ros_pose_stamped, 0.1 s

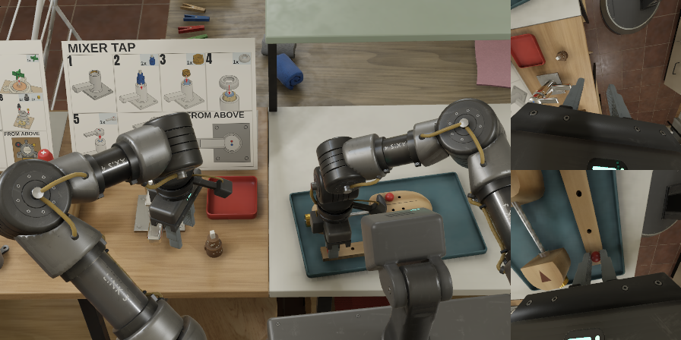R 498 8 29, -1 -1 -100, -100 -4 1, 17. L 418 300 242, -1 -1 -100, -88 47 0, 42. Base. Camera -462 226 1409, 65 -5 -76, -10 -99 -3
right_pose: {position: {x: 0.4977, y: 0.0076, z: 0.0291}, orientation: {x: 0.721, y: -0.692, z: 0.000, w: 0.004}}
right_gripper: {position: 0.0170}
left_pose: {position: {x: 0.4179, y: 0.2996, z: 0.2421}, orientation: {x: 0.513, y: -0.858, z: 0.001, w: 0.004}}
left_gripper: {position: 0.0422}
base: {forward: 0.0000, left: 0.0000, turn_left: 0.000}

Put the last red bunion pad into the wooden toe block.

right_pose: {position: {x: 0.4979, y: 0.0077, z: 0.0374}, orientation: {x: 0.721, y: -0.692, z: 0.000, w: 0.004}}
right_gripper: {position: 0.0000}
